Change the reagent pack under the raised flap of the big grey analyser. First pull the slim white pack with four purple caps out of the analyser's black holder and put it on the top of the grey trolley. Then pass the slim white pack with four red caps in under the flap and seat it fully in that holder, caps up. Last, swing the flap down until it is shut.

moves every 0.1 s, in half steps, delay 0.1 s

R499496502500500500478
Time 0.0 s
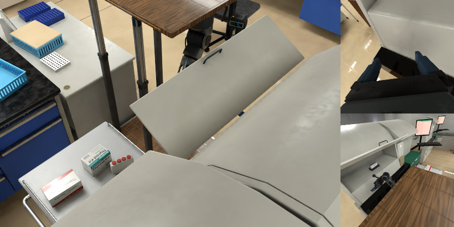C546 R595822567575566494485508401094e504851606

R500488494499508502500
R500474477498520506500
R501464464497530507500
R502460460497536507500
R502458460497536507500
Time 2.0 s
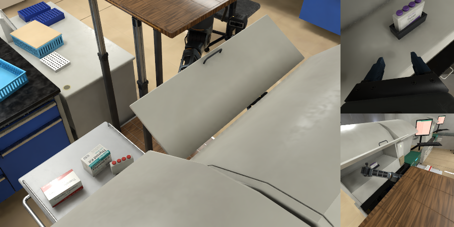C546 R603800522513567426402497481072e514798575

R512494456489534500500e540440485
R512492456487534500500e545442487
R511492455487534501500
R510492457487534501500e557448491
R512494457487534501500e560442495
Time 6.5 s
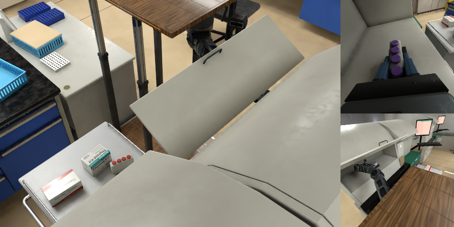C546 R595800479435539434429500570036e566770577

R499480504
R499464504
R496452505
R492450510
R476462525
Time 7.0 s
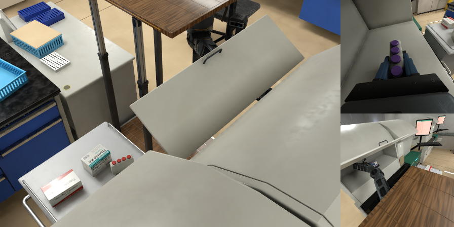C546 R595794480435539434429500570036e565767577

R459480540
R449490549
R454492549
R469494531
R489496513
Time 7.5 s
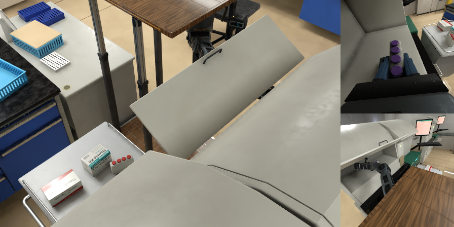C546 R585790490436539434429500570036e546758575

hold
hold
R458504497497500503500
R417510494492500505500
R390506491492500503500
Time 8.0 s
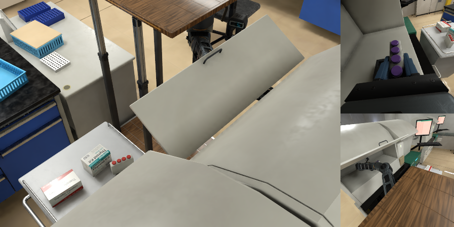C546 R576792489434536434429501570036e538758575

R391498495495500502500
R386496496497502503500
R388496496
R388498496500502500500
R388502496
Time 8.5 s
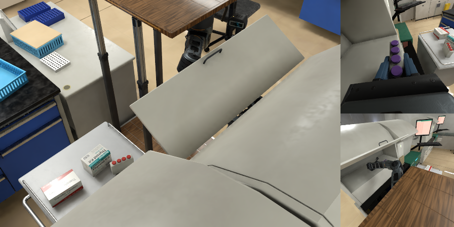C546 R550792487433533433429501571036e519755577

R388510496503502499500
R389512499
R390514501503502499500
R390516501
R390518501503500497500
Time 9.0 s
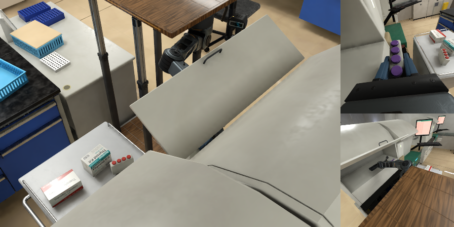C546 R517797486433535435430500572036e493754585

R392518504503500497500
R390516508e436500538
R391516510501500498500e440500539
R391514510501500496500e442502540
R391516512503500497500
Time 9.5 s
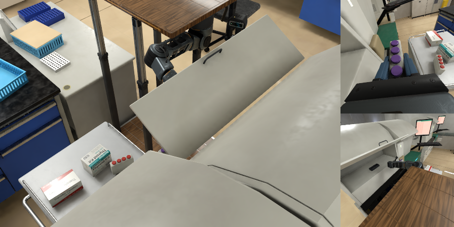C546 R488803488434538436431500572036e476755596

R390516514
R392514515501500498500
R393514517
R392516519501498498500
R392518519e458508544
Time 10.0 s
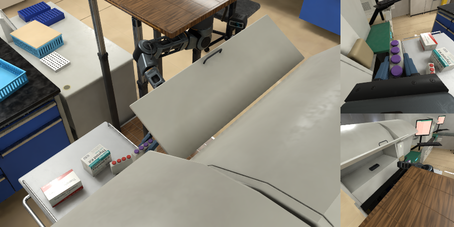C546 R462808491434540436431500572036e465757605

R394516520503498499500
R395516523
R392518526
R392518526498498499500
R396520527e470516540
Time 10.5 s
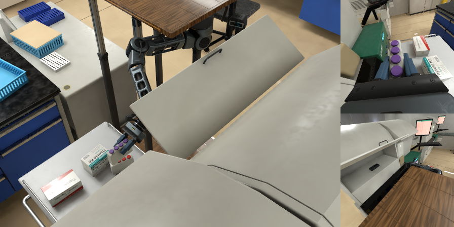C546 R431814496436542436429500571036e452762619

R395522529500498500500e474518535
R397522530e477520532
R398524532500498500500e477526532
R397524534e479526533
R399528535497498501500e481530527
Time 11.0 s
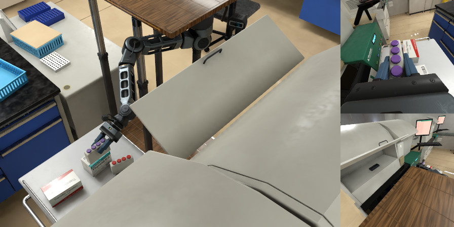C546 R403822504437543435428499569036e446768627

R401532535e484536526
R403536536497498501500e486540520
R404540539e488546515
R408546540497500503500e491552512
R412552542
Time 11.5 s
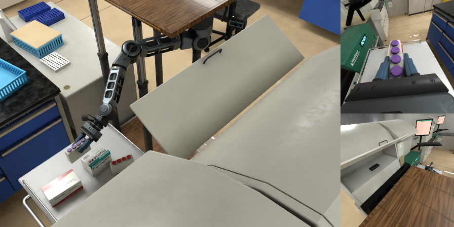C546 R377833513437541434427500568036e443779632

R419560540
R426566538497500501500
R437568536
R449562534e513576494
R471536521e511554498
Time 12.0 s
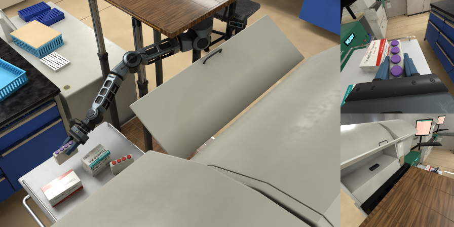C546 R359851522437539433427500568036e444797631

R489512511e504524500
Re500502500
hold
hold
hold
hold
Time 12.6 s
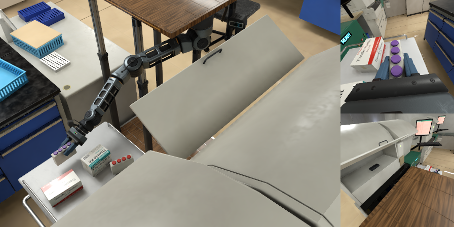C546 R357853523437539433427500568036e445800631

R504496501
hold
hold
hold
R499516502
R499534502
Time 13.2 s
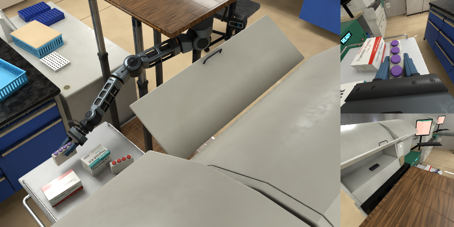C546 R358853523437539433427500568036e445801631

R501540503497500501500e517550489
R500532504e516546491
R498526506e515536489
R499520502e514524486
R501512503e509514493
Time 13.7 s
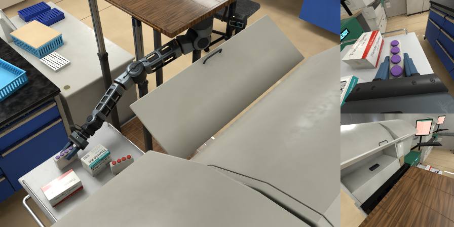C546 R357863523437539433427500568036e450811628

Re503504497
hold
hold
R499498502
R499502502
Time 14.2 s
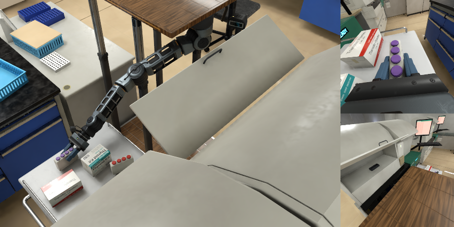C546 R358865523437539433427500568036e450812627

hold
hold
R499502502498502499528
hold
R501502503498500499500
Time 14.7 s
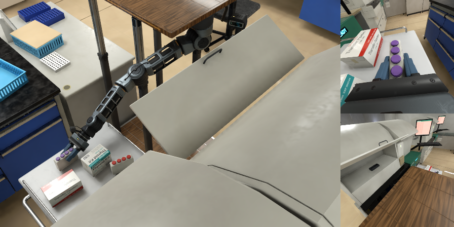C546 R357865523437539433427500569036e450812626

hold
hold
hold
R500490504
R508464512
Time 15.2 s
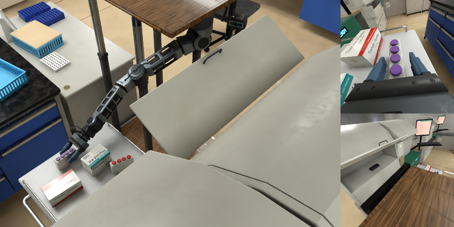C546 R358865523437539433427501568064e450812627

R516432521
R525414507502504501500
R531414480504508500500
R544430452508516495500
R557450440510522491508
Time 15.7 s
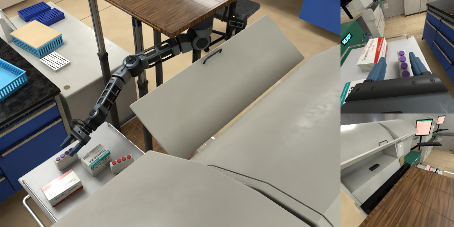C546 R364847520433542439432499573064e444802635

R581470443511522489500
R595480463509520488500
R604488484506518489500
R609494494505514491500
R610496503503512493500
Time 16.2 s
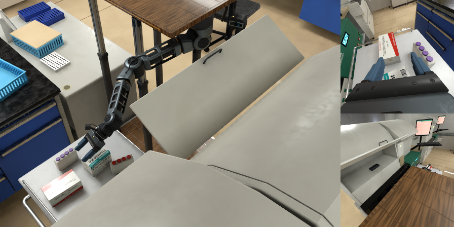C546 R389843511428552454446499584072e447798626

R610498509502510494500
R610500516501508498500e499492497
R609504518500508500500e500476494
R608508519499506502500e503474486
R607516521499506502500e508474479
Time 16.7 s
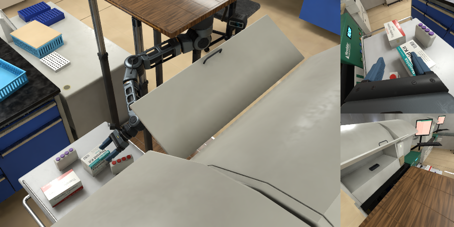C546 R419844514426553459452500588072e447795625

R604520524497504503500e509468476
R597524526496504505500e516472470
R565518520e513480477
R528506511
hold
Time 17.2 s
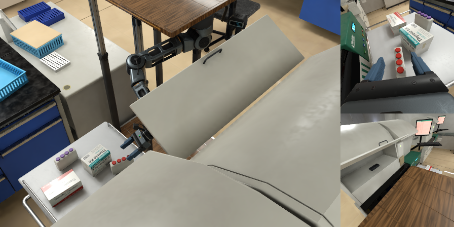C546 R438849518423550460454501589072e450789619

hold
R487522495
R476548489
R475556488e513518483
R478546492e515498478
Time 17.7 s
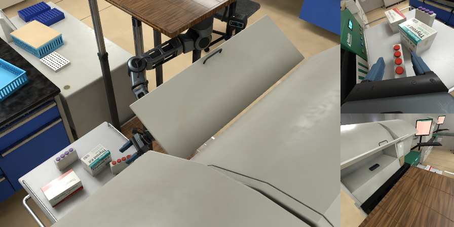C546 R434858516423550460455500589072e452793617

R481534493502498501500
R486526497
R492514499
hold
hold
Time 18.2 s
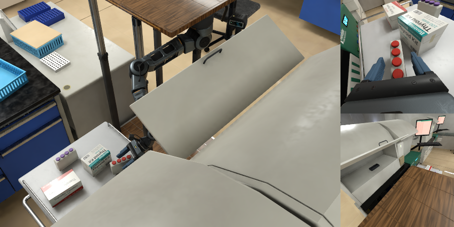C546 R431864514423550460454499589072e453794615

R500496504498500499460
R500496504498500499460
R500496504500500500460
hold
R499494502500500500460
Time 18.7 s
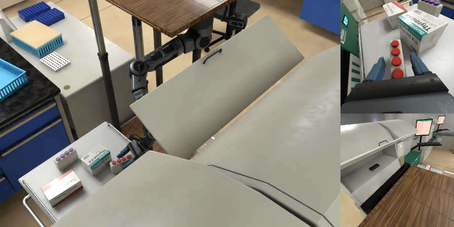C546 R431864514423550460454500589059e453795615

R499494502500500500460
R499496502500500500460
R500496504500500500460
hold
hold
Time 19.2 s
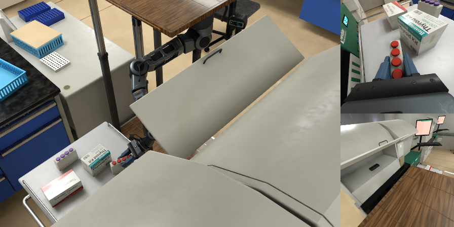C546 R431864514423550460454500589036e453794615

R499492502
R503470503
R506444507
R508426507
R508426507
R504450506
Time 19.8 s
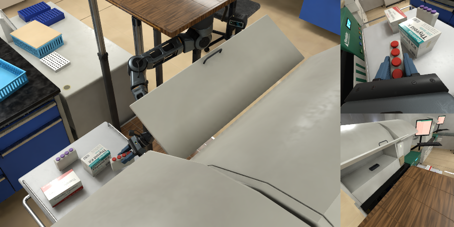C546 R432853515423550460454500589036e451787617

R500478504
hold
hold
R501458503
R510422502
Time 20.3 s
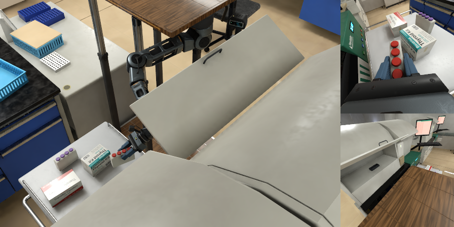C546 R433847515423550460454500589036e450784618

R538412495500498500500e503444497
R568428489500494500500e517450478
R589440484500494500500
R597450485500494500500
R599450486497492501500
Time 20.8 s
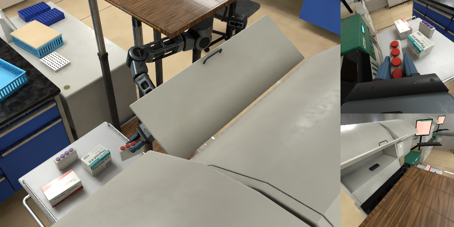C546 R451829512425550457450500587036e454772613

R601454487498492499500
R600454489500492500500
R600452489500492500500
R600454491500492500500
R600454491499492502500
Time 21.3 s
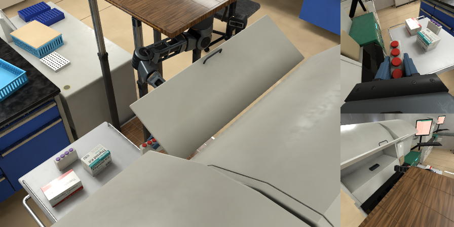C546 R478818507429550451444500583036e463767604

R600454491499490502500
R602454491500490500500
R603456494500492500500e553474462
R600454495499492502500
R602454496499492502500
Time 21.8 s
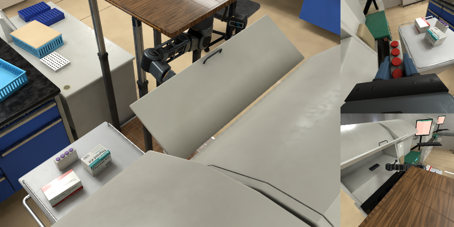C546 R502808505432550446438500578036e474762595

R602456496500492500500
R604458496500490500500
R602460496497490501500
R604460496494492498500
R605462495491494495500
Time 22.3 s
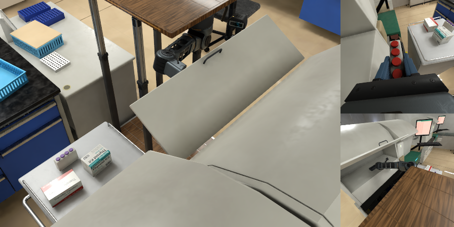C546 R533797502437549440431501573036e493757585

R605466493488494491500
R606470491485494488500
R607474489481494482500
R606482486476496478500
R597488485476498474500e563496485
